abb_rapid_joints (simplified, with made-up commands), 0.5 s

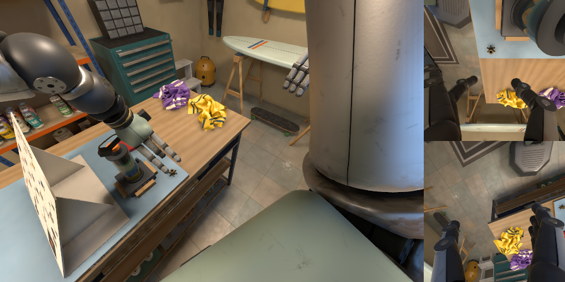R joints 150 -10 98 108 70 56 76, 347 -502 362, 0 0 -100, 0 100 0, 126, tips 0 -75 145, 23 74 147, 0 74 147, -23 74 147. L joints 122 20 -106 110 -58 20 22, 483 -37 199, 9 -28 -96, 96 26 2, 62, tips 0 41 145, 23 -98 133, 0 -39 146, -23 -102 130. Torso joints 724. Base. Camera 123 -40 578, 57 -33 -75, -50 -87 0
T_ROB_R: MoveAbsJ [149.9,-9.8,98.5,107.8,69.7,56.5,75.9], v10, fine, tool0;
T_ROB_R: g_MoveTo 126.1;
T_ROB_R: Set_thumb [0.0,-75.3,145.1];
T_ROB_R: Set_index [23.0,73.6,146.7];
T_ROB_R: Set_middle [0.0,73.6,146.7];
T_ROB_R: Set_ring [-23.0,73.6,146.7];
T_ROB_L: MoveAbsJ [121.7,19.6,-105.7,109.8,-58.0,20.0,21.5], v10, fine, tool0;
T_ROB_L: g_MoveTo 61.7;
T_ROB_L: Set_thumb [0.0,40.6,144.7];
T_ROB_L: Set_index [23.0,-98.4,132.9];
T_ROB_L: Set_middle [0.0,-38.8,146.4];
T_ROB_L: Set_ring [-23.0,-101.9,129.6];
Set_torso [723.9];
Set_base [0.0,0.0,0.0];

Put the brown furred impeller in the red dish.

T_ROB_L: MoveAbsJ [112.7,8.8,-109.5,126.3,-63.8,-22.9,88.2], v300, fine, tool0;
T_ROB_L: g_MoveTo 62.4;
T_ROB_L: Set_thumb [0.0,41.3,144.7];
T_ROB_L: Set_index [23.0,-102.4,128.7];
T_ROB_L: Set_middle [0.0,-39.1,146.5];
Set_base [0.0,0.1,0.0];
